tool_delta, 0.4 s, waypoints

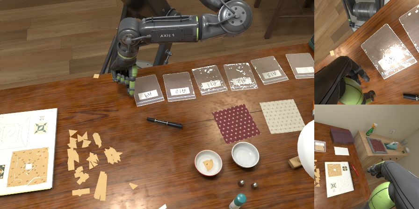R -337 331 582, 0 100 0, -55 0 -83, 96, tips 15 -12 123, 21 106 124, 4 106 125, -13 107 122, -28 104 102. L -91 780 573, 4 75 -66, 34 -63 -69, 11, tips 15 -28 124, 15 -66 125, 6 -43 74, -10 -40 66, -21 -39 59. Camera 846, 0 83 55, 100 0 0

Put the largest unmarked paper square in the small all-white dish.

R500500500500500500500 L421375426487484514501t501500500i500500500m500500500r500500500l500500500
